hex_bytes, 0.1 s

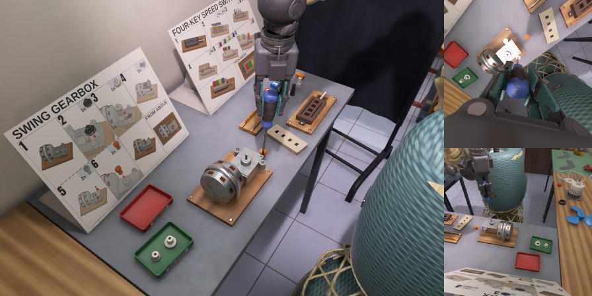R 108 488 615, 0 100 0, 100 0 2, 31. Camera 761, 0 72 70, 100 0 0

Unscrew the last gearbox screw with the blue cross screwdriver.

7FF805848801801891FFF
